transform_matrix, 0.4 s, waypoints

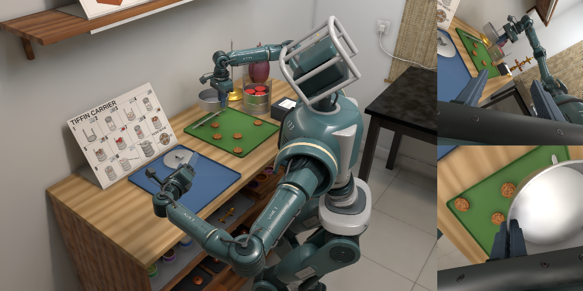R 478 -332 175, 0 1 -100, 80 -60 -1, 4. L 429 194 245, 3 -100 0, -70 -2 71, 68. Base. Camera -11 1172 1050, 26 -78 -57, -95 -30 -3
right matrix: 0.605 0.797 -0.002 0.478 0.797 -0.605 0.009 -0.332 0.006 -0.007 -1.000 0.175; gripper: 0.004
left matrix: 0.711 -0.702 0.027 0.429 0.021 -0.017 -1.000 0.194 0.703 0.712 0.003 0.245; gripper: 0.068
base: 0.000 0.000 0.000

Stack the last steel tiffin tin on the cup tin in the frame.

right matrix: 0.887 0.461 -0.003 0.450 0.461 -0.887 0.004 -0.425 -0.001 -0.005 -1.000 0.204; gripper: 0.000
left matrix: 0.711 -0.702 0.027 0.429 0.021 -0.017 -1.000 0.194 0.703 0.712 0.002 0.245
